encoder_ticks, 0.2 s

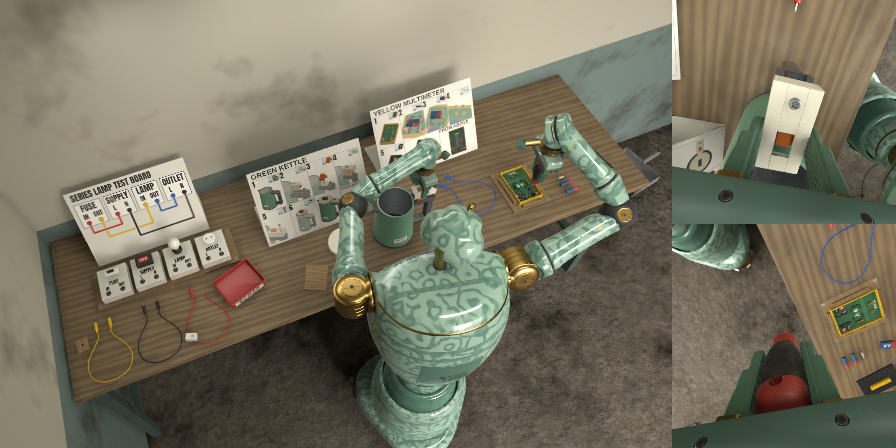R joints 168 69 -123 106 -125 156 -118, 351 -389 418, 0 0 -100, 100 -2 0, 32. L joints 94 -6 -70 70 130 -137 -134, 486 -75 223, 0 0 -100, -98 -18 0, 38. Torso joints 307. Base. Camera -588 352 1862, 52 -6 -85, -17 -99 -3
3962,2829,651,3254,628,3819,708,32,3116,1983,1249,2849,3529,494,520,38,307,0,0,2048

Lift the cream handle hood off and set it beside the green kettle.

3963,2829,651,3254,628,3820,708,0,3140,1991,1243,2862,3563,488,537,28,307,0,0,2048
